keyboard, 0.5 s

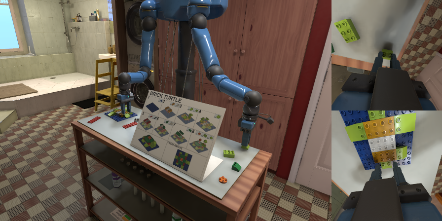R -262 499 1264, -1 100 0, 70 1 72, 35. L 395 506 877, 0 100 0, 57 0 82, 24. Base. Camera 554, 0 36 93, 100 0 0

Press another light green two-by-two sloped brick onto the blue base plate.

R> d12 r14 w46 q41 z39 L> a60 r32 w31 x11
